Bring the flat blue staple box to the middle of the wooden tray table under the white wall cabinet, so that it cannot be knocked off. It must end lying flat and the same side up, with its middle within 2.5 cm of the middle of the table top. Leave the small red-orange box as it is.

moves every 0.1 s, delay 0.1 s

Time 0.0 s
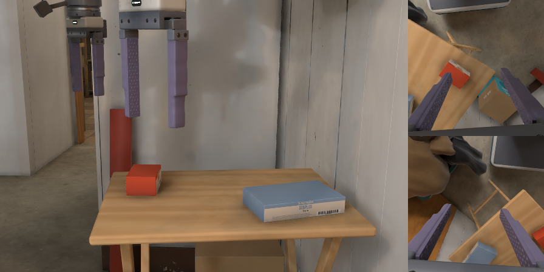C512 R485524391500600500433500575080e489387390 L442528486500600500433500574080e432391484

hold
R500501507501497501500
R500503518501493502500
R500505532501488505500
R500506542501484507500
R501506544500483509500
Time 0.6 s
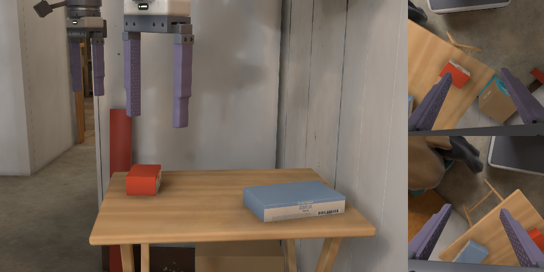C512 R485525400495600501425496566080e492388400 L442528486500600500433500574080e432391484

R502505541499484508500
R502505537497485507500
R503505535494484507500
R504506535492482506500
R507507535490481505500
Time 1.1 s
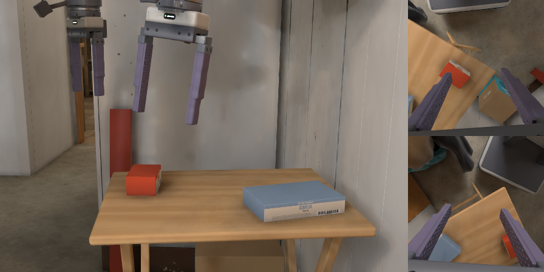C512 R486527416484599494413489548080e493391417 L442528486500600500433500574080e432391484

R509508533490481503500
R512510531490481501500
R514511528490481499500
R517513525489481498500
R520514522489481497500
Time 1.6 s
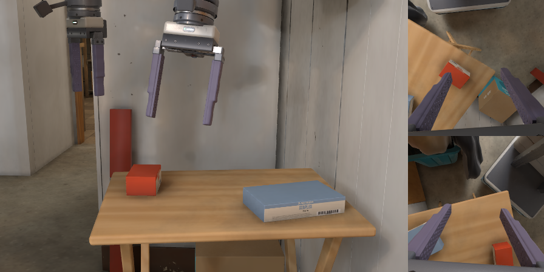C512 R492532431487595472402493519080e489399442 L442528486500600500433500574080e432391484

R523516519490480496500
R525517517490480495500
R528519516491481494500
R531520515491481493500
R534521513491481493500
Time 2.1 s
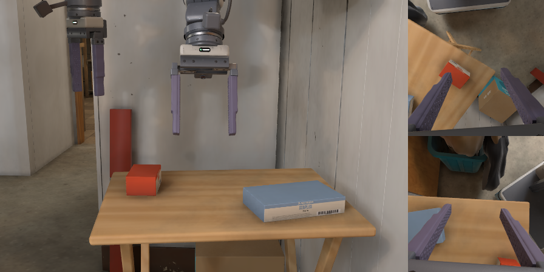C512 R502539438502590457400499493080e487409453 L442528486500600500433500574080e432391484

R536522512490481493500
R539522511490481493500
R541522511490481492500
R544522510490482492500
R547523510489482492500
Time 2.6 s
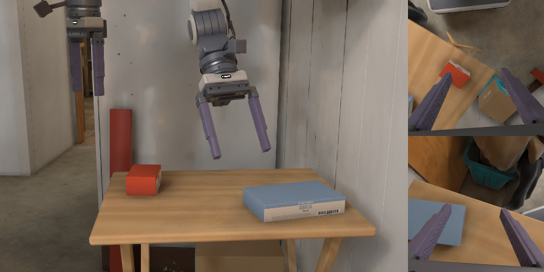C512 R519549443525581448407506464080e486425460 L442528486500600500433500574080e432391484

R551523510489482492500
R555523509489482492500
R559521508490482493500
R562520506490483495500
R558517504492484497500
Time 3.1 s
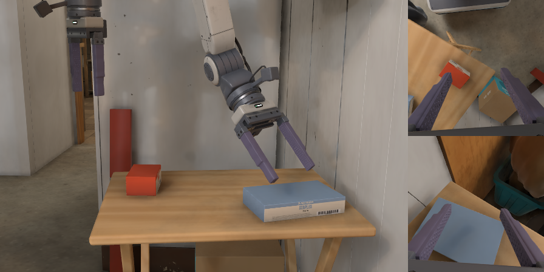C512 R545560447550567446422507437080e488452459 L442528486500600500433500574080e432391484

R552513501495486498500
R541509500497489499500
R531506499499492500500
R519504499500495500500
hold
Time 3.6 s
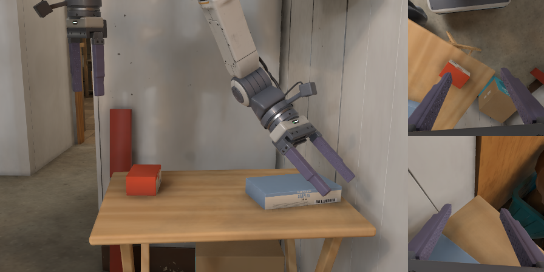C512 R562564447559564450433504426080e490464452 L442528486500600500433500574080e432391484

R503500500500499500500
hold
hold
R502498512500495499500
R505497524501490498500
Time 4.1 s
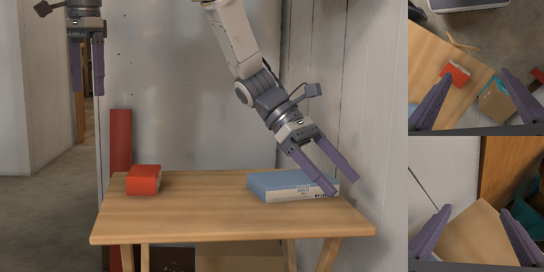C512 R563564448560564452435504425080e490464452 L442528486500600500433500574080e432391484

R508496540501485497500
R510497548502482496500
R510498548502482496500
R509500543502483496500
R507501534501486497500
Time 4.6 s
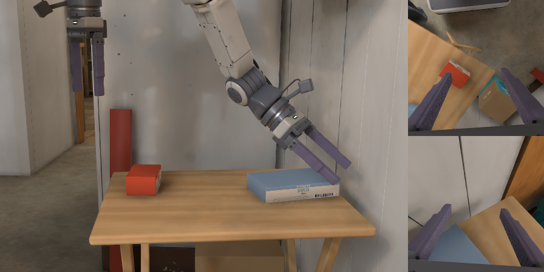C512 R567563467573561470455509411080e486466456 L442528486500600500433500574080e432391484

R505502525501490498500
R503501515501494499500
hold
hold
hold
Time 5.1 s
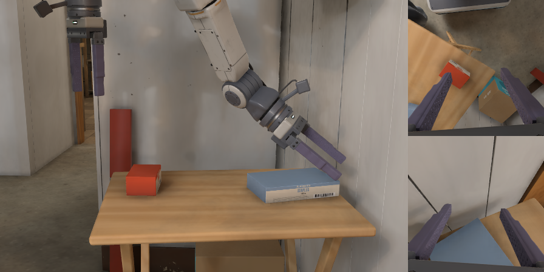C512 R569564473577560477464511407080e485469456 L442528486500600500433500574080e432391484

hold
R500502500 L500502500
R500509500e500511500 L500509500e500509500
R500518500e500519500 L500517500e500517500
R500523500e500523500 L500522500e499523500
R500520500e501521501 L500520500e498521500
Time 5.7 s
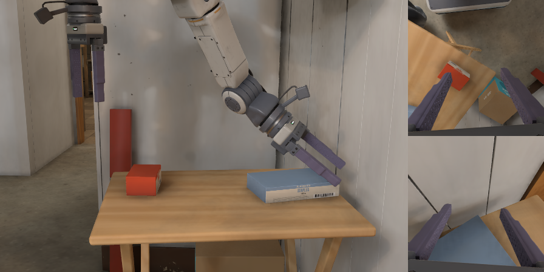C512 R569568473576560477464511407080e485472456 L442532486500600500433500574080e432394484

R500513500e501513501 L500513500e499514500
hold
hold
hold
hold
R495502501500503504500
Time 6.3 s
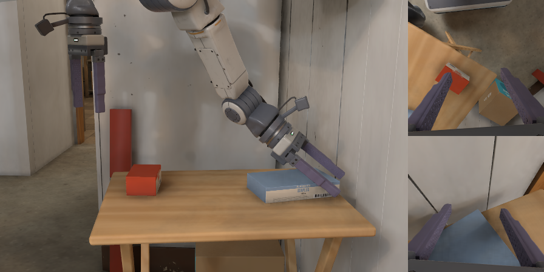C512 R569572473577560477464511407080e485477456 L442536486500600500433500574080e431400484

R490504503501506508500
R482504504501505508500
R476502501
R467501497
R459501494
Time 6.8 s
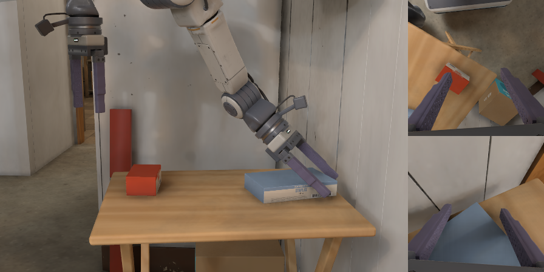C512 R564573474570566474459509409080e484475458 L442536486500600500433500574080e431400484

R455501493
R453501492
R453501492
R453501492
R459501493
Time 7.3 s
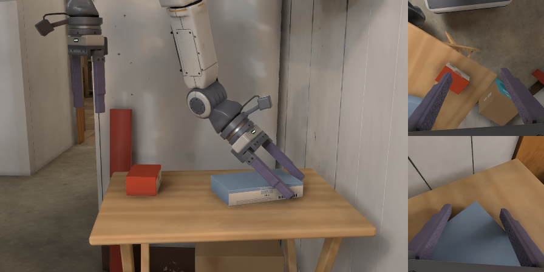C512 R543573471571566474459509409080e479462467 L442536486500600500433500574080e431400484

R466501494
R476502495
R483502497
R490502498
hold
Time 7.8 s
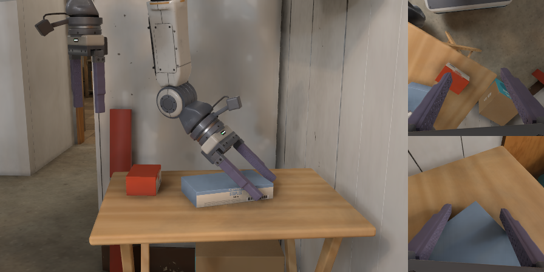C512 R531573469571566474458509409080e475460471 L442536486500600500433500574080e431400484

hold
hold
R503495497
R507487495
R510475492
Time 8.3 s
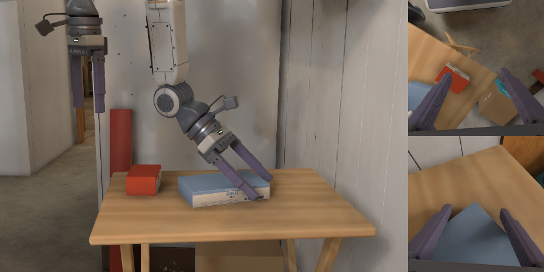C512 R530572469570566474458508409080e475459471 L442536486500600500433500574080e431400484

R509467488
R505460480
R500457471
R494460462
R488467454
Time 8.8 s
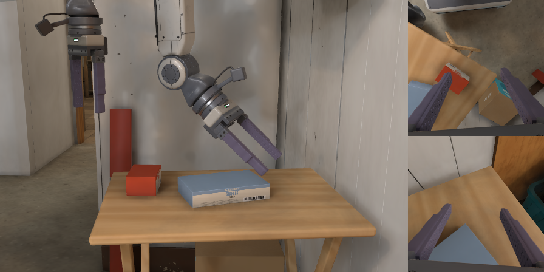C512 R532556461570566474459508409080e479444468 L442536486500600500433500574080e431400484

R484476449
R481483448
R482489453
R485494462
R491497477
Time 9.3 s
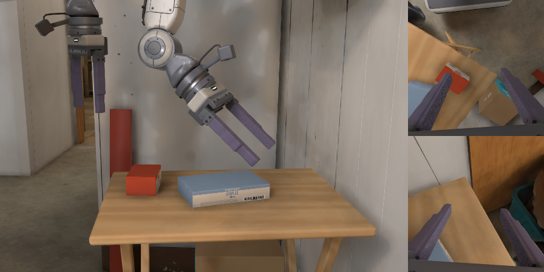C512 R525547439570566474459508409080e485432461 L442536486500600500433500574080e431400484

R496499489
hold
hold
hold
hold
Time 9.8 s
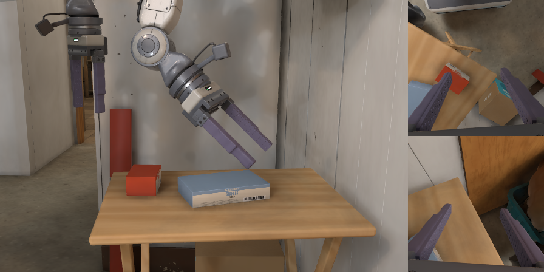C512 R524547435570566474458508409080e487432459 L442536486500600500433500574080e431400484

hold
hold
hold
hold
hold
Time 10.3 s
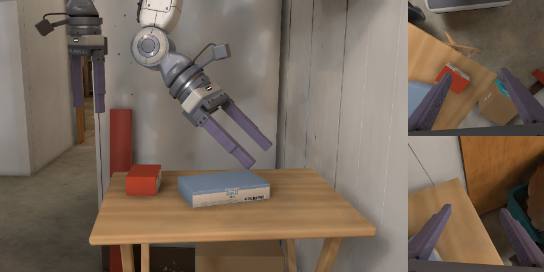C512 R524547435570566474458508409080e487432459 L442536486500600500433500574080e431400484

done
